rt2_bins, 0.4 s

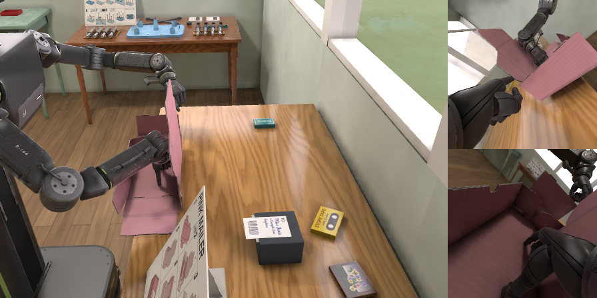R 485 -13 792, 0 1 -100, -3 100 1, 58, tips 13 -9 103, 13 86 104, 5 37 62, -9 34 55, -18 33 50. L 533 251 896, 25 -24 -94, -30 90 -31, 0, tips 22 -70 73, 22 -121 82, 5 -34 54, -8 -32 49, -20 -31 46. Base. Camera 664 -1098 1567, 3 85 -53, 100 -4 -1

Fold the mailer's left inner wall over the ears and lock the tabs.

0 128 128 128 128 128 128 119 128 128 128 128 128 128 128 128 128 128 128 128 128 128 128 139 128 128 128 128 128 255 128 128 128 128 128 128 128 128 128 128 128 128 128 128 128 128 128 128
